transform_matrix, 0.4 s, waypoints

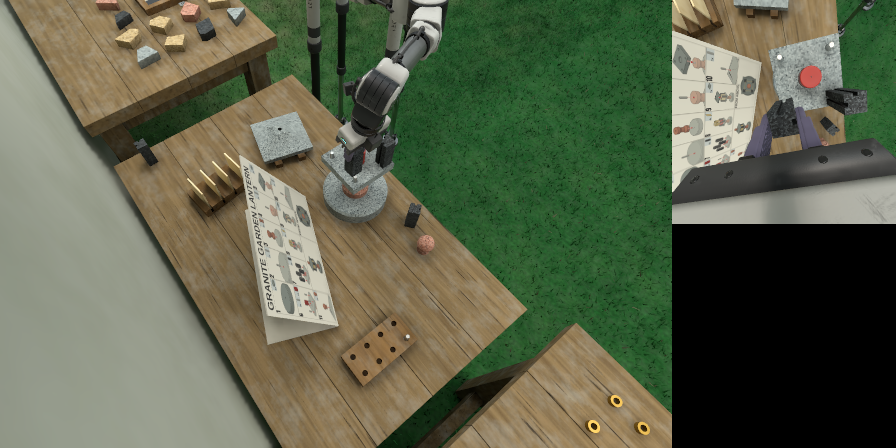R 759 260 310, -9 -20 -98, -88 47 -1, 32. Base. Camera 1306 448 1042, -42 -18 -89, -40 92 0
matrix: -0.457 -0.884 -0.093 0.759 -0.862 0.467 -0.197 0.260 0.218 -0.010 -0.976 0.310; gripper: 0.032
base: 0.000 0.000 0.000

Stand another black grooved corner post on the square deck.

matrix: -0.471 -0.878 -0.088 0.759 -0.857 0.479 -0.192 0.262 0.210 -0.015 -0.978 0.296; gripper: 0.000
